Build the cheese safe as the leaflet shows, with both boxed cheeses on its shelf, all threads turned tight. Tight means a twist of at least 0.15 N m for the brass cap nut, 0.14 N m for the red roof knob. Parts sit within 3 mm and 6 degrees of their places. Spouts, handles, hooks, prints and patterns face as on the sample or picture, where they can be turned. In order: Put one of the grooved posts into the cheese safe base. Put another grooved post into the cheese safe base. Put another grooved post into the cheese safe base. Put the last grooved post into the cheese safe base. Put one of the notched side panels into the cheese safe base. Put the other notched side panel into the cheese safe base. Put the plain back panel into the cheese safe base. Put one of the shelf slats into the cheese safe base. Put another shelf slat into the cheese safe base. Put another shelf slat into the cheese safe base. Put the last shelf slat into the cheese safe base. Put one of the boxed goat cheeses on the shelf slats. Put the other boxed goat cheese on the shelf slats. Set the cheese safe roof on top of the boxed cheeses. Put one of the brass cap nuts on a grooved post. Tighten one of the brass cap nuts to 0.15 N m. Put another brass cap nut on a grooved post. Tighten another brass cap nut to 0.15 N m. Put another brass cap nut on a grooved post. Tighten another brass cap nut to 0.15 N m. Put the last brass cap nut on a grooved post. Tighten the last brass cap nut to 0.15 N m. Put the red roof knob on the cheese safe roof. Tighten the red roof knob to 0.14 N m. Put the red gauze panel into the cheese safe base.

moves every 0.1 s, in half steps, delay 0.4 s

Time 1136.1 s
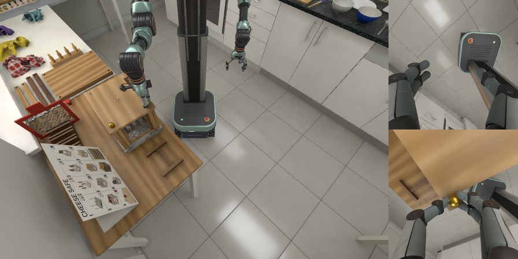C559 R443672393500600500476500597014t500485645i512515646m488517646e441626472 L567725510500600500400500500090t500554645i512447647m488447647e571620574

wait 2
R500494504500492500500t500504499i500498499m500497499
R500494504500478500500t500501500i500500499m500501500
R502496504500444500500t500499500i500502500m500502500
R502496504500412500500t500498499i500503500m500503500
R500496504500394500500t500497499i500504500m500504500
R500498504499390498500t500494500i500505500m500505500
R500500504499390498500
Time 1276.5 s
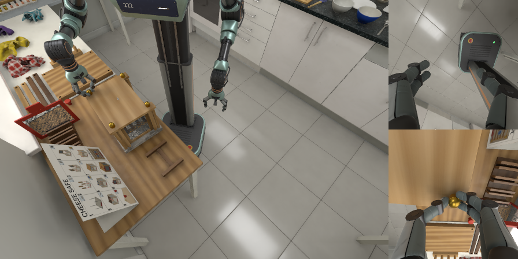C559 R368673413500600500425500434013t500484645i512513646m488515646e354622491 L528725428500600500402500519090t500554645i512447647m488447647e544620490

R500498500500612500500t500508497i500496498m500492497
R500498500500610500500t500510496i500495498m500491497
R500498500500610500500t500507497i500496498m500492497
R500498500500604500500i500496499
R500496500500564500500
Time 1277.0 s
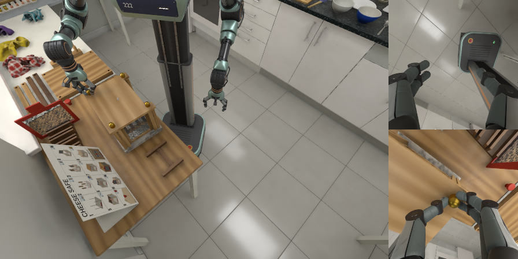C559 R368673413500600500405500531014t500483645i512513646m488515646e355623491 L528725428500600500402500519090t500554645i512447647m488447647e544620490

R502496499500524500500t500508497
R502498499500504500500
hold
Rt500506498i500497499m500494498
R502496499500492500500t500502499i500499499m500498499
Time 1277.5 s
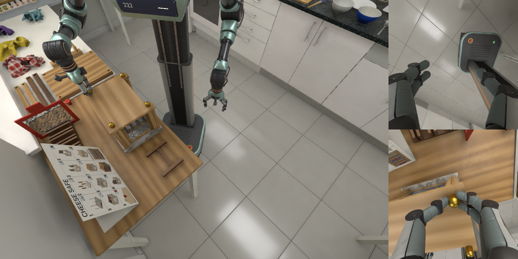C559 R368673413501600500457500590014t500483645i512514646m488516646e354623490 L528725428500600500402500519090t500554645i512447647m488447647e544620490

R503496501500478500500t500499500i500501500m500501500
R503496501500444500500t500498500i500502500m500502500
R503498501500410500500t500497500i500503500m500503500
R504498503500394500500t500496500i500504500m500504500
R502498504500390500500t500495500i500507500m500505500
R502500504500390500500
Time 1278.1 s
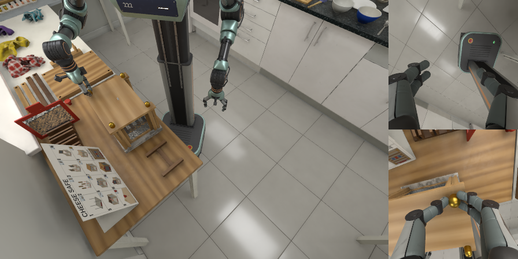C559 R368673413501600500450500587016t500483645i512515646m488517647e354623490 L528725428500600500402500519090t500554645i512447647m488447647e544620490

R501500502500390500500
R501498502500390500500
R499498503500390500500t500499501
R499500503500392500500
R499500503500390500500
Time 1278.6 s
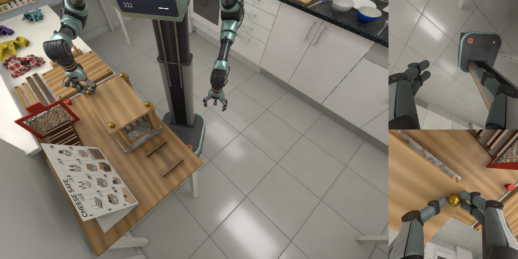C559 R368672413500600501401500510028t500477645i512522646m488522647e355623491 L528725428500600500402500519090t500554645i512447647m488447647e544620490

R499498503500392500500
R498498501500392500500
R498498501500390500500
R498500501500390500500
R499500498500392500500
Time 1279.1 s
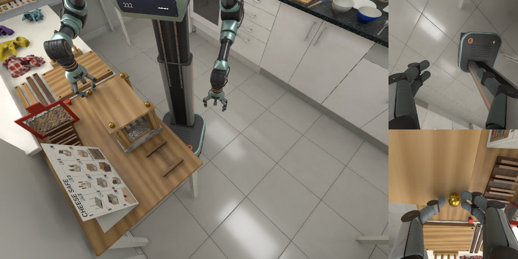C559 R368673414499600500441500419031t500476646i512523646m488523647e354622491 L528725428500600500402500519090t500554645i512447647m488447647e544620490

R499498498500392500500
R499498498500390500500
R499500498500392500500
R499500498500392500500
R499498498500390500500
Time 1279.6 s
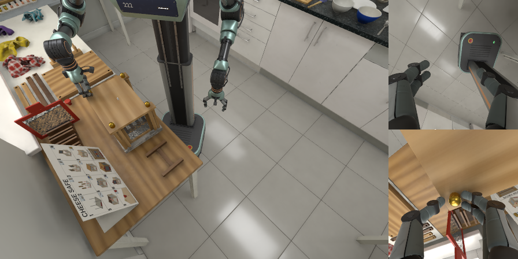C559 R367673414499600500538500408031t500476646i512523646m488523647e353621492 L528725428500600500402500519090t500554645i512447647m488447647e544620490

R501498497500392500500
R501498497500392500500
R502498499500392500500
R502498499500388500500
R504500498500390500500
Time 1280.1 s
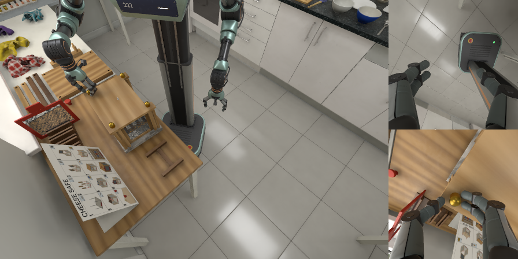C559 R367673414500600499599500486031t500476646i512523646m488523647e351620491 L528725428500600500402500519090t500554645i512447647m488447647e544620490

R504500498498392501500
R504498498498392501500
R502498499500398500500
R502498499500436500500
R501500502500476500500
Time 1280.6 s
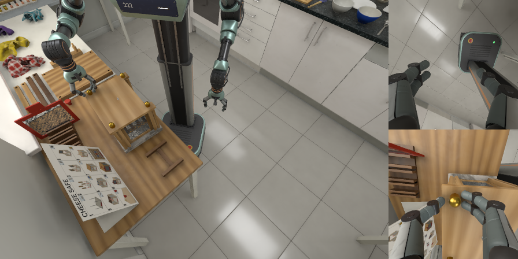C559 R367673413501600500562499578031t500476646i512523646m488523647e352621491 L528725428500600500402500519090t500554645i512447647m488447647e544620490

R501500502
hold
Rt500505500i500496500m500495500
R502498499500504500500t500506500i500495500
R502498499500506500500t500506500m500495500
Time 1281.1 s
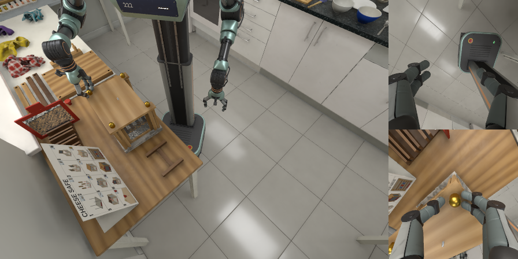C559 R367673413501600500498500600031t500476646i512523646m488523647e353622490 L528725428500600500402500519090t500554645i512447647m488447647e544620490

Rt500505500i500495500m500495500
Ri500495500m500496500
Rt500505498i500497499m500496498
R500498500500508500500t500509496i500495498m500493497
R500500500500546500500t500508497
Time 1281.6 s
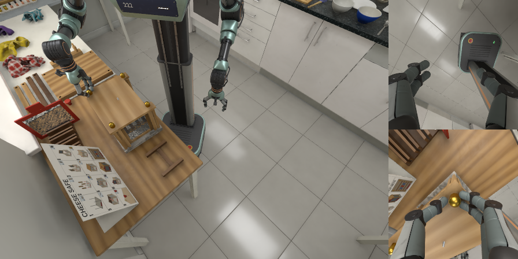C559 R368672413501600500501500600020t500482646i512519646m488519647e353622490 L528725428500600500402500519090t500554645i512447647m488447647e544620490

R498498501500586500500t500510497i500493498m500491498
R498498501500606500500t500511496i500492498m500490497
R499498503500612500500t500512495i500492497
R499498503500610500500t500511495
R499498503500612500500t500509496i500494498m500491497
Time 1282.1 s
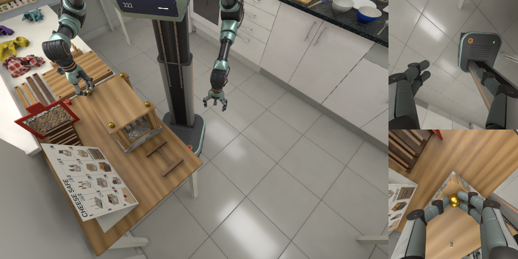C559 R367673413501600500524500597015t500485645i512516646m488517646e353622490 L528725428500600500402500519090t500554645i512447647m488447647e544620490

R501498502500612500500t500508497i500495498
R501498502500610500500m500492497
R501498502500610500500t500507497
R501498502500612500500
R500498500500610500500
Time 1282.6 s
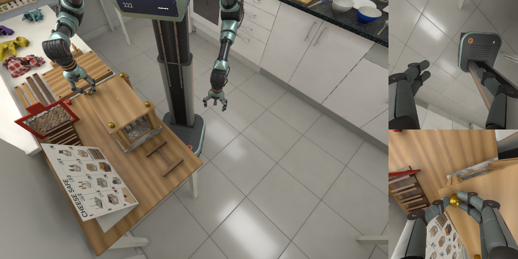C559 R367673413500600499596500528014t500485645i512515646m488517647e351620491 L528725428500600500402500519090t500554645i512447647m488447647e544620490

R500498500500608500500
R500498500500612500500
R500498500502610499500t500509496i500494498
R502498499502610499500
R502498499500608500500
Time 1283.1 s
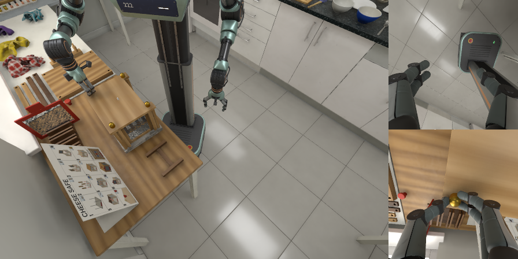C559 R367673414500600499573500431014t500485645i512516646m488517647e352620492 L528725428500600500402500519090t500554645i512447647m488447647e544620490

R502498499498610501500t500510496i500493498
R500500500500486500500t500511496m500492498
hold
Ri500492497
hold
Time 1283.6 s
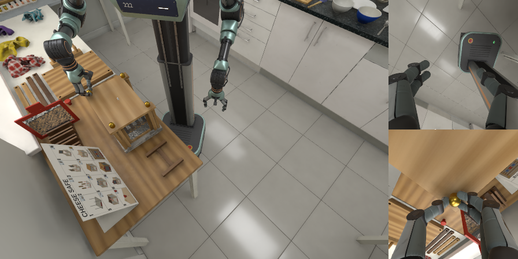C559 R368672414500600500479500402014t500485645i512515646m488516646e353622492 L528725428500600500402500519090t500554645i512447647m488447647e544620490

hold
R503498501500492500500t500509497i500493498m500495498
R500498500500484500500t500503499i500498499m500498499
R500498500500484500500t500499500i500501500m500501500
R500498500500486500500t500498500i500502500m500502500
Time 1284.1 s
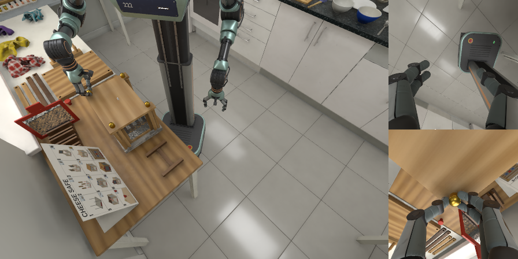C559 R368672414500600500495500400014t500485645i512516646m488515646e353621492 L528725428500600500402500519090t500554645i512447647m488447647e544620490

R503498501500488500500t500497500i500503500m500503500
R503500501500488500500t500496500i500504500m500504500
R500500500500488500500t500494500i500505500m500507500
R500498500500488500500i500503500
Ri500502500m500503500
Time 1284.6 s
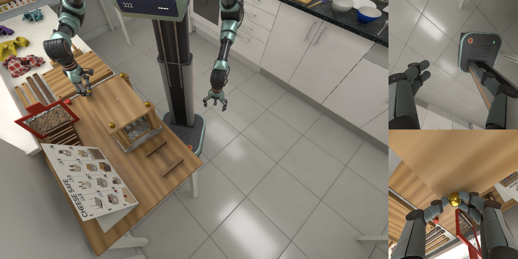C559 R368672414500600500508500400018t500482646i512518647m488517646e353621492 L528725428500600500402500519090t500554645i512447647m488447647e544620490

hold
Rt500499500
hold
R500500500t500505500i500496500m500496500
R500502500500502500500t500511500i500489500m500488500
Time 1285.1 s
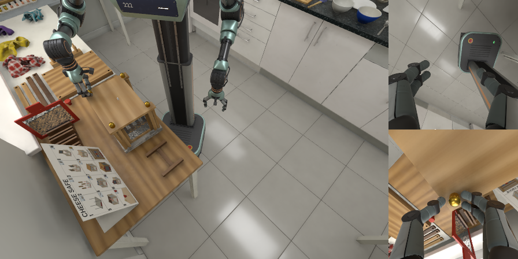C559 R368672414500600500516500401030t500476646i512523647m488523646e353621492 L528725428500600500402500519090t500554645i512447647m488447647e544620490

R499502498500504500500t500507498i500495499m500495499
R500502500500504500500t500503500i500498500m500498500
R500500500t500505498i500496499m500497499
Rt500515494i500489496m500489496
Rt500523489i500482493m500482493
Rt500524488i500481492m500482493
R500498500500504500500
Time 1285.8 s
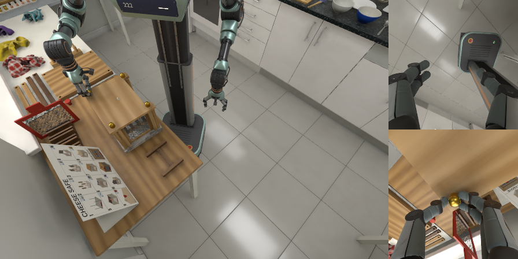C559 R368673414500600500514500401018t500483645i512518646m488517646e353621492 L528725428500600500402500519090t500554645i512447647m488447647e544620490

R502498499500526500500
R502498499501548502500m500483493
R502498499500558500500
R499498498500560500500
R499498498500558500500
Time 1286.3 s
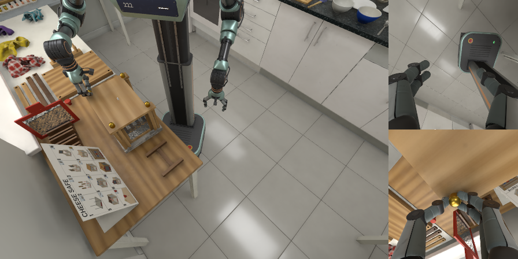C559 R368673414500600500510500401013t500485645i512515646m488514646e353621492 L528725428500600500402500519090t500554645i512447647m488447647e544620490

R499498498500558500500
R498498501500544500500i500485494m500481492
R498500501500486500500
hold
hold
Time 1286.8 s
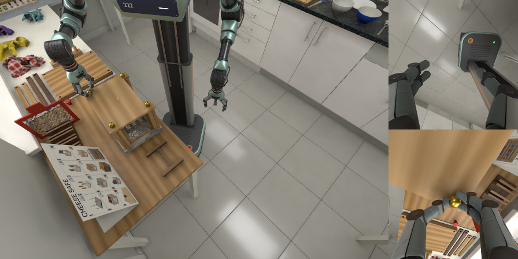C559 R368673414500600500458500409012t500485645i512513646m488515646e354622491 L528725428500600500402500519090t500554645i512447647m488447647e544620490

hold
hold
R500498500500492500500t500515493i500490496m500487495
R498498501500480500500t500504499i500498499m500497499
R498498501500462500500t500499500i500501500m500501500
R498498501501450502500t500498500i500502500m500503500
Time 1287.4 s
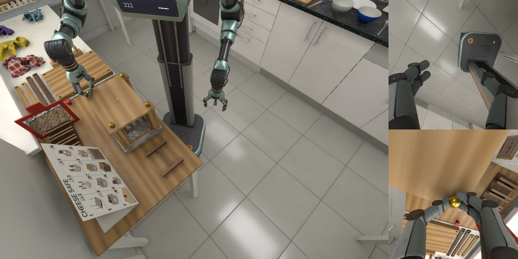C559 R368673414500600500459500409012t500485645i512513646m488515646e354622492 L528725428500600500402500519090t500554645i512447647m488447647e544620490

R500500500501462502500t500497500i500503500m500504500
Rt500495500i500505500m500505500
R500498500t500492500i500507500m500506500
R500498500t500494500
Rt500497500
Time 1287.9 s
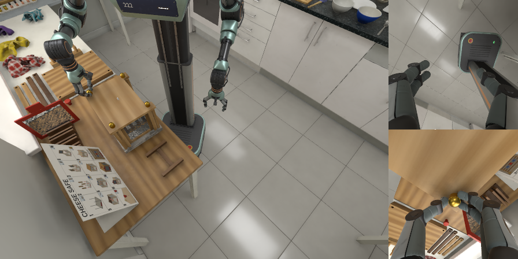C559 R368673414500600500487500401018t500482645i512517646m488517646e354622492 L528725428500600500402500519090t500554645i512447647m488447647e544620490

R502492499
R500480500
R500470500
R500468500
R501474502
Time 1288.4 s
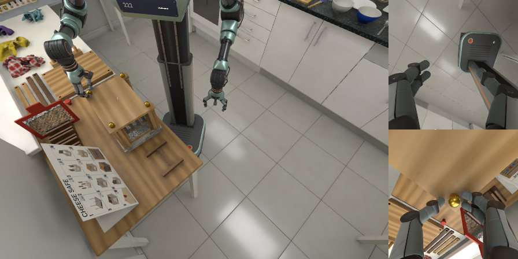C559 R368673414500600500489500401032t500475645i512523646m488524646e354622491 L528725428500600500402500519090t500554645i512447647m488447647e544620490

R503486501
hold
hold
hold
R496482497500498500500t500492500i500508500m500508500
